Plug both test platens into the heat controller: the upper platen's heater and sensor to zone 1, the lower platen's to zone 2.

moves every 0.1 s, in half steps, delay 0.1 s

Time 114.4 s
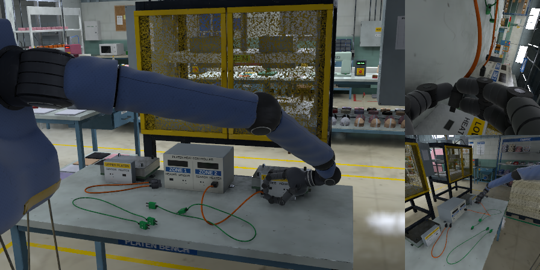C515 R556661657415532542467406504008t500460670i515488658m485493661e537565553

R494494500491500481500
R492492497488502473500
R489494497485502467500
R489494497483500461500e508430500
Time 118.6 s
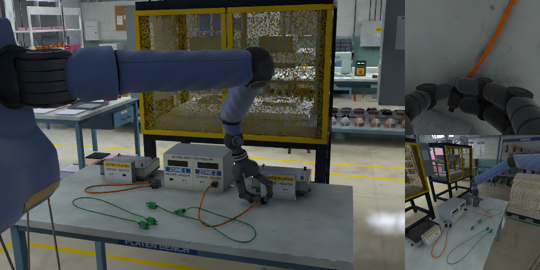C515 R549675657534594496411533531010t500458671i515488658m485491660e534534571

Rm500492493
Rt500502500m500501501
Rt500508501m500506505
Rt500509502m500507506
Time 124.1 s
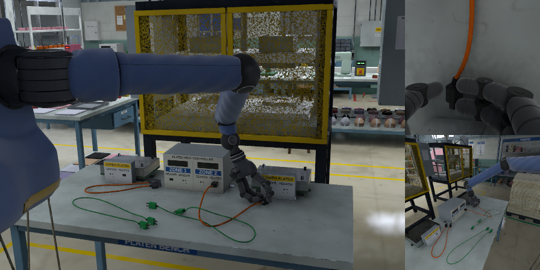C515 R551677661540590481433543561021t500444673i515488658m485488658e526540586

hold
R497496500
R497496500
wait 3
R499500499
R500504500
R499504499
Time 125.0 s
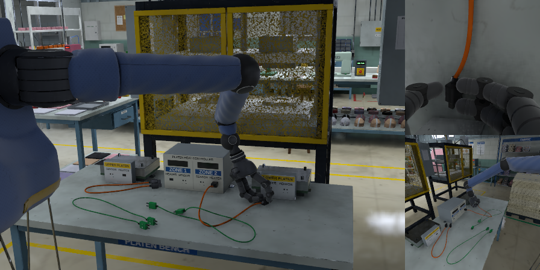C515 R551677661540590481433543561021t500444673i515488658m485488658e526540587

R499504499
R499496499
hold
Ri500502502
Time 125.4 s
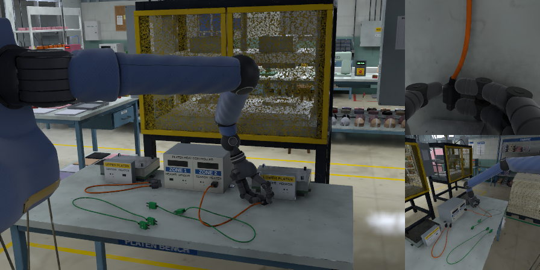C515 R551678661540590481433543561021t500444673i515487657m485488658e526541587

Ri500501501
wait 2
R499496496
R499496493500502497500
R500496494i500501501
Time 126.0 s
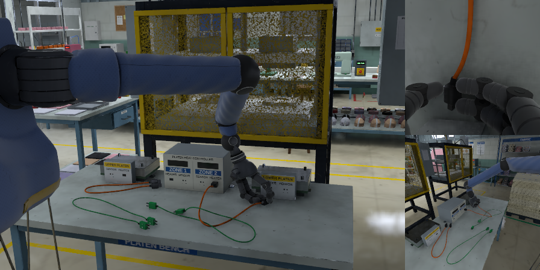C515 R551678661540590481434543561021t500444673i515488658m485488658e526541587

R500496494
hold
Ri500501500
hold
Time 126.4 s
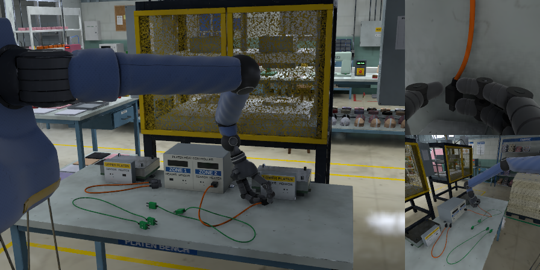C515 R552678660541589480434543562021t500444673i515488658m485488658e526541586

Ri500500499
Rt500507499
Rt500517500
Rt500516499
Rt500513499i500500501
Rt500513498m500499499
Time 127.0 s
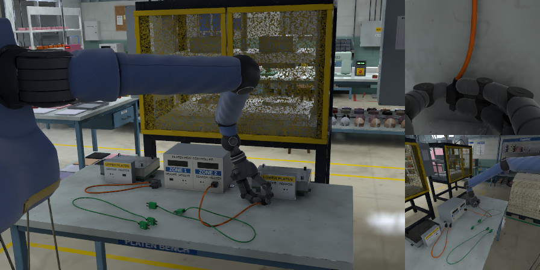C515 R552677660541589480434544562012t500454673i515488657m485489658e526541586

Rt500515498m500497498
Rt500516498m500495497
Rt500517498m500493496
Ri500498499m500491494
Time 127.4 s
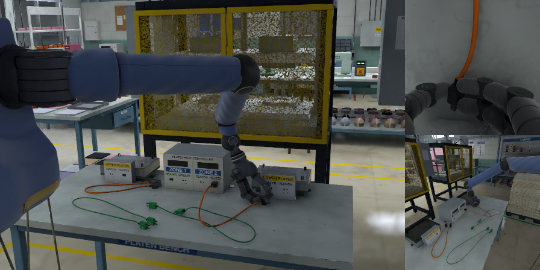C515 R552677660541589480435544562011t500456673i515489658m485490659e526541586

Rm500489492
hold
hold
R497482500504498507500
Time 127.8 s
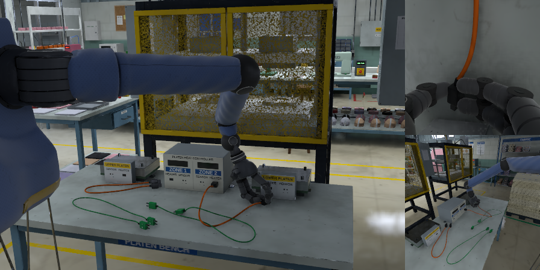C515 R552677660541589480435544562010t500456674i515488658m485490659e526541587

R499462499508496512500
R502450496514494520500i500500499m500495497
R500450494519492529500i500501500m500492494
R502458490525488535500m500488491
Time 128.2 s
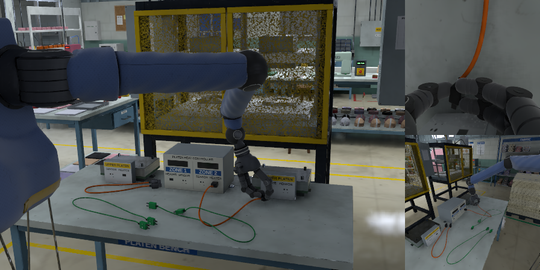C515 R552671660532594487429532562008t500460674i515487657m485493662e531537578

R505468490529486539500t500510497m500486488
R506474492531486542500t500509497e537504385
R507478493533486543500t500508497e528506393
R506480492534484545500
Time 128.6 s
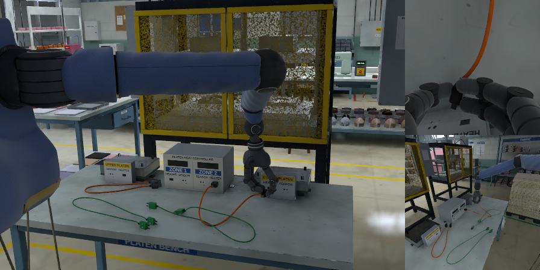C515 R552665659505600508419500558008t500460674i515488657m485493661e540535555

R507482490534484548500
R509484489535484549500
R507486490535484549500
R507486490534484550500
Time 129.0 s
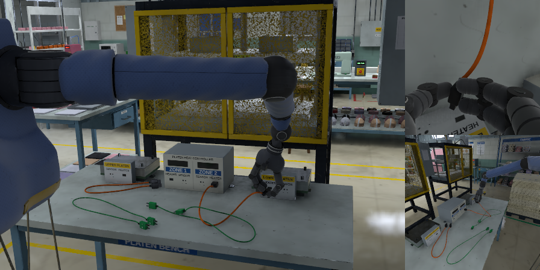C515 R553662658471591529419461544009t500458674i515488657m485492659e543538537

R509486492533484549500
R507488493533484549500
R506490495531484550500
R504494493527484546500
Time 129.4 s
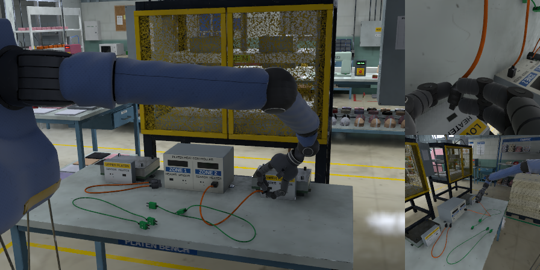C515 R554660657439568542435427523009t500458674i515488657m485491659e543546535

R504498496523488542500
R504508504518492530500
R503516509512494519500
R498512507
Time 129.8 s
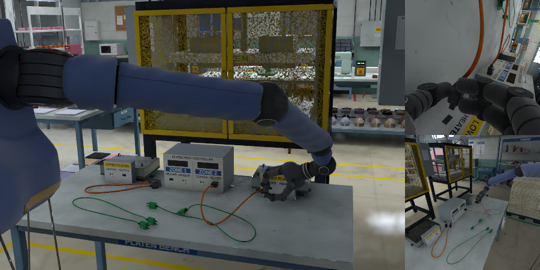C515 R555660658422544544455411507009t500458674i515488657m485491659e540557547

hold
R496496498
hold
hold
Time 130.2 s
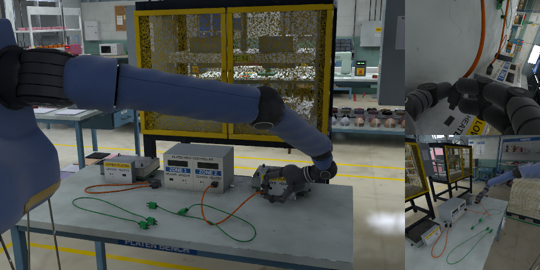C515 R555662658420541544457410505009t500458674i515488657m485491659e538560551

R497498500
hold
hold
hold
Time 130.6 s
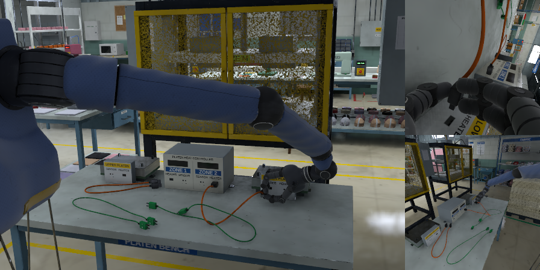C515 R555662659420541544457410505009t500458674i515488657m485491659e538560552

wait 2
R500496500504498504500
R506498500508498506500
R507500502511498506500
R507498499511498506500
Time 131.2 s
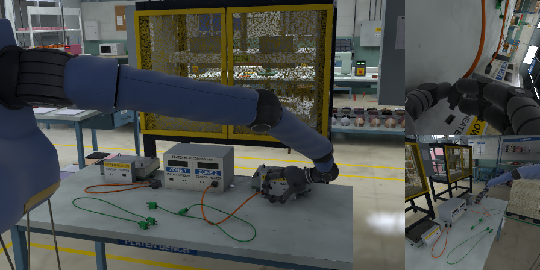C515 R556662659419538544459409502009t500458674i515488657m485491659e537562554

R504498499510498507500
R506496500510498507500
R506496500511498506500
R504498499511496506500
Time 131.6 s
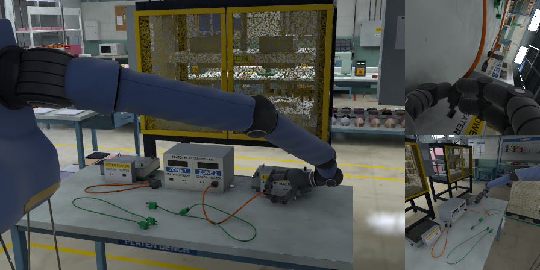C515 R559662659416530546463407494009t500458674i515488657m485491659e534568558

R504498499511496506500
R504498499510498507500
R500498497507500504500
hold
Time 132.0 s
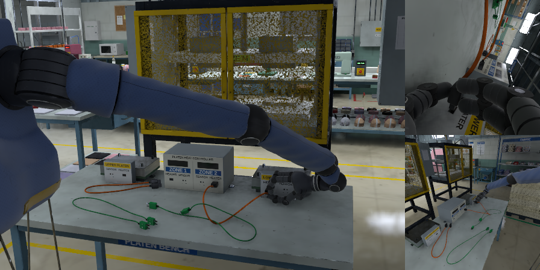C515 R561663660414523546468406487009t500458674i515488657m485491659e530575564

hold
R494494500
hold
hold
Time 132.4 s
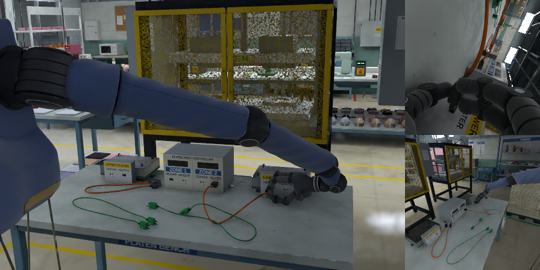C515 R561663659414523546468406486009t500458674i515488657m485491659e530576564

hold
hold
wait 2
R494492500500498500500
R494490503499498499500
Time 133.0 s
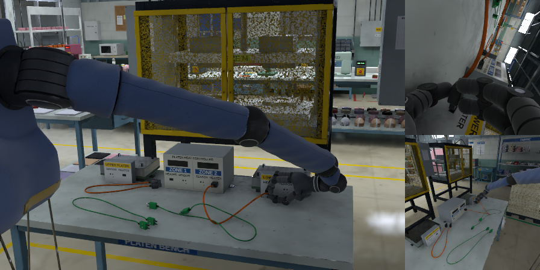C515 R561663660414523546468406486009t500458674i515488657m485491659e530576564

R494490506
R496492501
R494494500
R496494501
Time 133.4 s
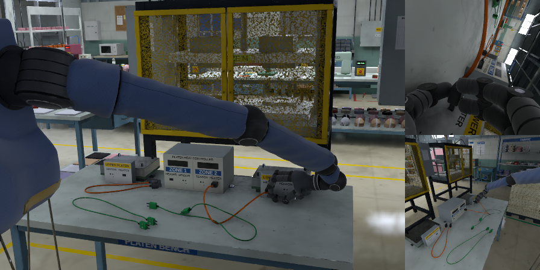C515 R561662661414524545467407486009t500458674i515488657m485491659e529576566

R496494501
R496496501
R496494501
R494494503
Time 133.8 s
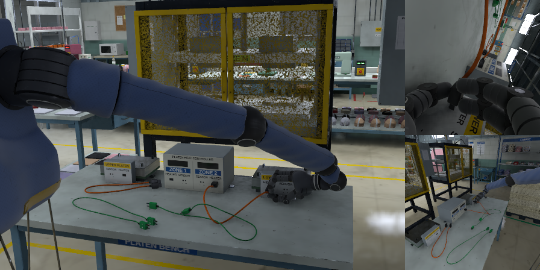C515 R561662662414524545467406486009t500458674i515488657m485491659e528577567

R494492503
R496492504e478530521
R496492501501500499500e481528518
hold
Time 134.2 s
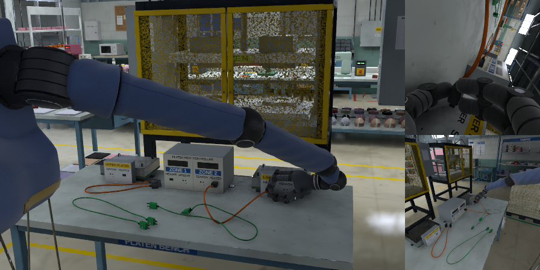C515 R561662663414524545468406486009t500458674i515488657m485491659e527578569

hold
hold
hold
hold
R494492503
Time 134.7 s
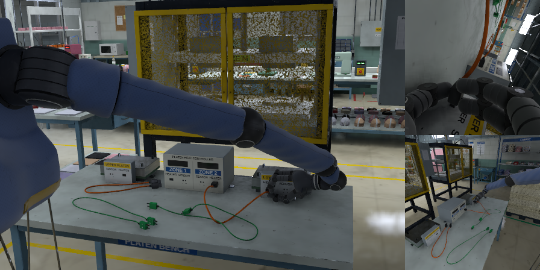C515 R561662663414524545467407486009t500458674i515488657m485491659e527578568

R496492507e475534529
R495492510e471538533
R496492507e471538533
R495492510e467540534
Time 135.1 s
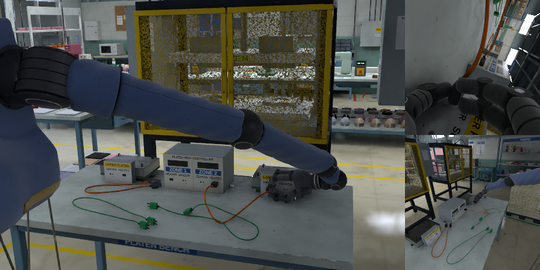C515 R562662664414524545467406486009t500458674i515488657m485491659e526579570

R494492511e465544539
R494490511m500496499e459548547
R493490513503500500500i500500502m500493497e455550548
R490490515t500510498i500500503m500490496e459548536
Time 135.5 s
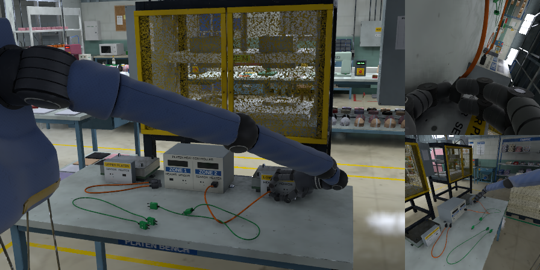C515 R563663665414524545468406487009t500458674i515488657m485491660e523583573

R490494496500500500500t500508498i500499504m500489495e493510501
Rm500488493e502498493
R487492495501500499500i500499503m500487490e494504506
hold
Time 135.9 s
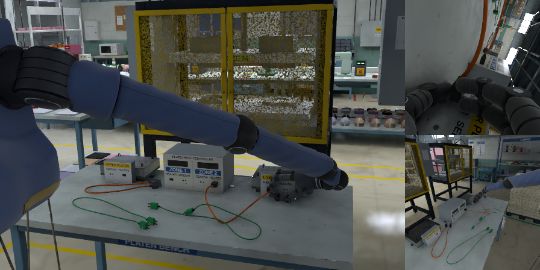C515 R564663665413523544468406488009t500458674i515487659m485491661e523584573

hold
hold
hold
R493492504e474530528
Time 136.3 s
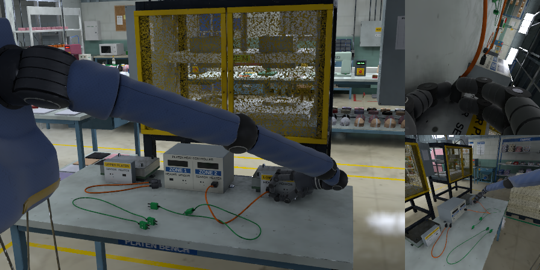C515 R563663665414524544468406488009t500458674i515487660m485491662e523584573

R494492508e462542536
Ri500500497m500495495e458546540
R491490508t500507498i500502497m500492492e442556555
Ri500503497m500489490e455542543
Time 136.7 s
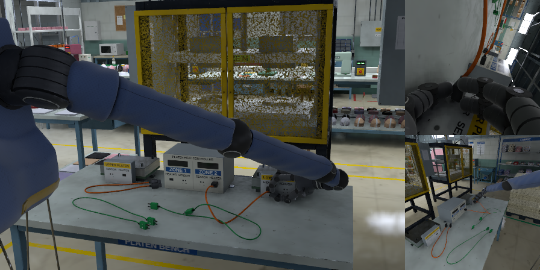C515 R564663665413524544468406489010t500459674i515490661m485493662e519588576

Ri500499496m500486489
Ri500494493m500486489
Rt500506498i500490491
hold
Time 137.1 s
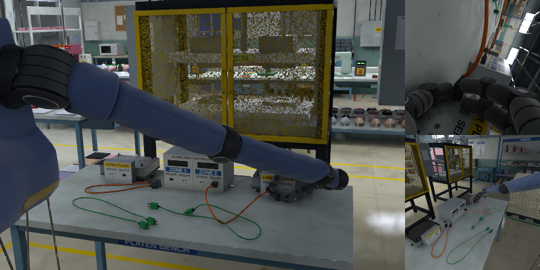C515 R564663665414524544468406489011t500459673i515492659m485493661e512595584

R493492510504502499500e551462441
R493492510503506497500e588440400
R490492493500500500500i500493499m500492495e484514515
Ri500492500m500489493e426560587
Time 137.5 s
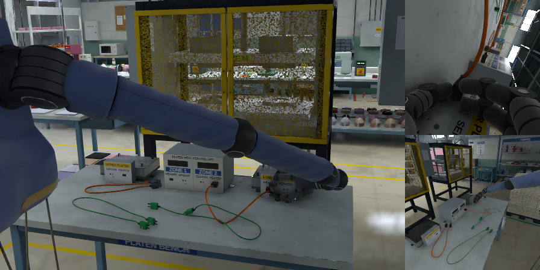C515 R564662665415524547468406490008t500458673i515488655m485490659e523587571

Ri500499503m500497499
Ri500501502m500496499
R485490495t500501499m500500503
Ri500503500m500505507
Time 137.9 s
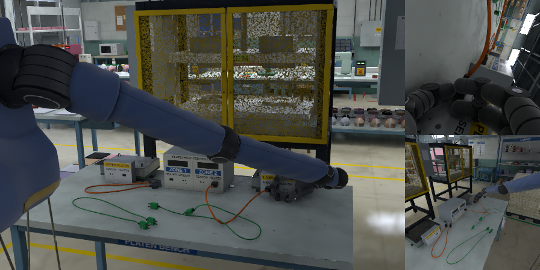C515 R563663665413526543467406490000t500462672i515485657m485482652e510595585

Rt500487503i500506503m500511510
Rt500475502i500512509m500514511
Rt500473502i500514511
Rt500474501i500514511m500514511
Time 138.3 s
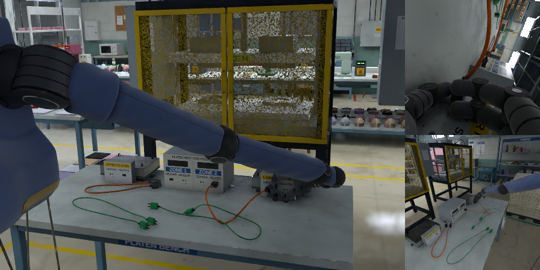C515 R561663666413527541467406490000t500459674i515482651m485481650e509595586

Rt500475500
Rt500477500m500514511
Rt500481499i500514511m500514511
Rt500483499
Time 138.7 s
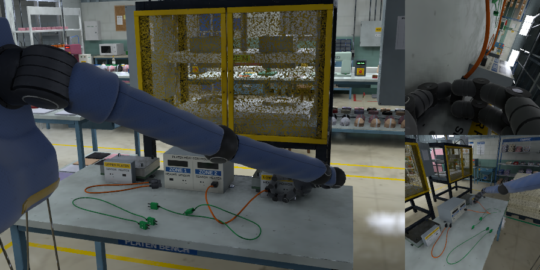C515 R562663666413526542468406491002t500458674i515483651m485483651e509595586

Rt500486498i500514511m500514511
Rt500488498i500514511m500514511
Rt500490497
Ri500514511
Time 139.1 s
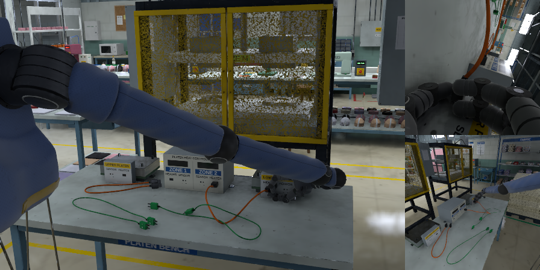C515 R562663666413525543468406490002t500460673i515484652m485485652e510596586

Rt500490497
R509494489t500488498i500514511m500514511
R519496485504508499500t500486498i500514511m500513511e577456407
R496490490506504503500t500483499i500507507m500508507e604434371
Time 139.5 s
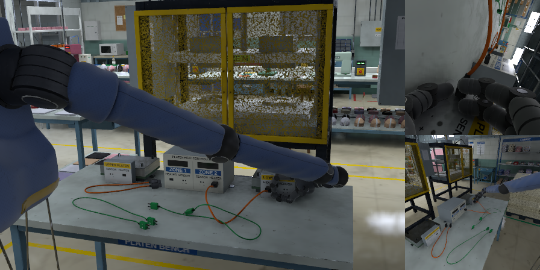C515 R566664665416529545464407493012t500460671i515494660m485495661e511595585

R488486490506506503500t500479501i500495500m500498503e575448393
R495488486503508500500t500474501i500492497m500491500
Rt500472501i500492495m500489495
Rt500472501m500489493
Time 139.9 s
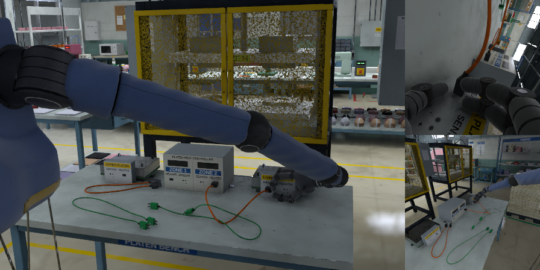C515 R565662665418529549463407493020t500449672i515491661m485493664e530579559

Rm500493494
R497498497500500500500t500487500i500499499m500495497 B500500500
Rt500498499
R499502496t500503499
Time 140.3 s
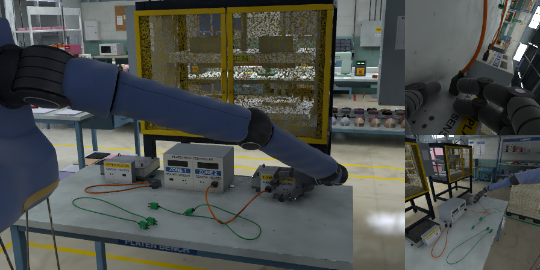C515 R565660665418529549462408492024t500439675i515489658m485484657e532577557

Rt500505499i500499500
Rt500505499
R495494494496502498500t500480503i500540520m500544521
R496488487492504491500t500485503m500545521
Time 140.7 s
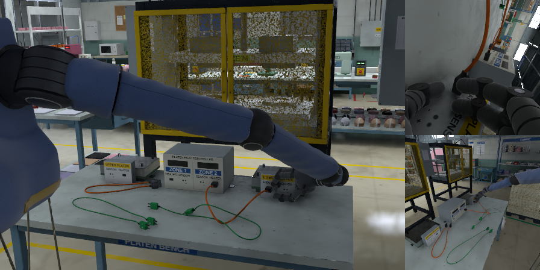C515 R565661664418530549462408492016t500447674i515489658m485483658e532576557

R499482482488504484500
R503482477486504483500t500493499m500517504
R502482482486504483500t500495500
R499486487485504481500t500499499
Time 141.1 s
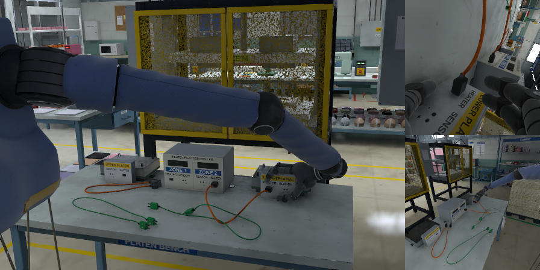C515 R566659661423541549453412501074t500431678i515527678m485527678e538563550

R496486490486500480500t500509499
R495484494489498480500t500518499
R493486496489498480500t500518500
R493488496488498478500t500514500
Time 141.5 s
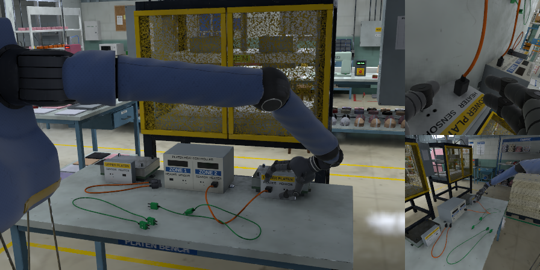C515 R566658660430555545441419508064t500441676i515528678m485528678e541547548

R492488497487496477500t500513500
R493488498487496477500t500512500
R492488500488496476500t500512500
R489486497484494468500t500512500
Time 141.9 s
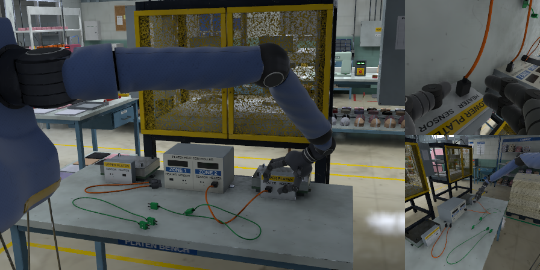C515 R566656659439569539429430513048t500457677i515528678m485528678e541531551

R486482497480494461500t500508500
R483480497479492454500t500505499i500495499m500495499e491452520
R482482495476492448500t500503500i500500501m500501500e492460515
R479488501476492446500t500505499i500497499m500497499e491476525
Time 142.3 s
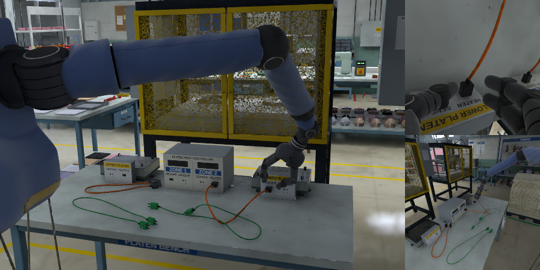C515 R564654658460588528412455517037t500467676i515526677m485526678e540519550

R476500512478496447500t500512497i500493498m500493498e489490538
R477510516480498456500t500501500i500500499m500500501e487506551
R478512515484498466500t500499501i500504501m500504501e489516549
R484508509489500477500e492516535
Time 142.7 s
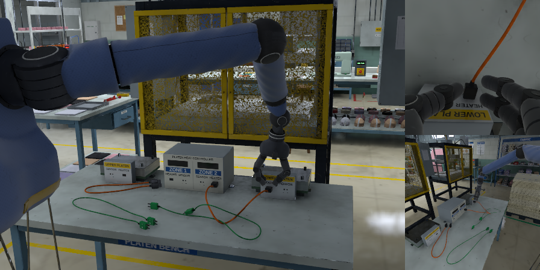C515 R562655660492599514402489519027t500473675i515523676m485524677e539515553

R490502504e495512521
R494496500499500496500m500501500e497508514
hold
hold
